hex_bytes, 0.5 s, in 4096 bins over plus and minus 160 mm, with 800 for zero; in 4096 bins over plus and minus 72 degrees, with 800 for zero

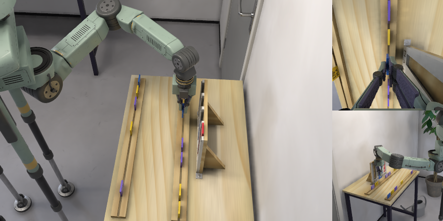R 64 1053 863, 0 100 0, 100 0 -7, 5. Base. Camera 1156, 0 78 63, 100 0 0

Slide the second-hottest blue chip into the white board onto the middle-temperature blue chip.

57185E309800800800FFF800800800
